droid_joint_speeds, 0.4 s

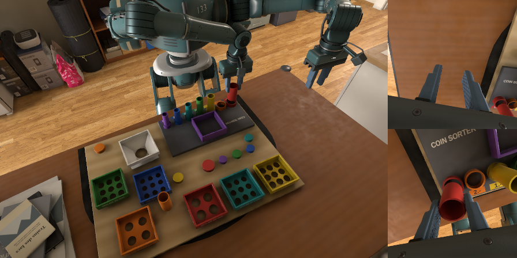R joints 115 -13 -105 95 -65 68 -84, 287 141 116, -1 0 -100, 8 -100 0, 36. L joints 110 70 -96 103 -81 101 -141, 424 369 196, 1 1 -100, 10 -100 -1, 33. Torso joints 335. Base. Camera 913 -119 683, -63 9 -77, 21 98 -5

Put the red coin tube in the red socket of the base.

[-0.02, -0.01, -0.01, -0.01, -0.01, -0.01, 0.00, 1.00, 0.00, 0.00, 0.00, 0.00, 0.00, 0.00, 0.00, 0.70, 0.000, 0.000, 0.000, 0.000]
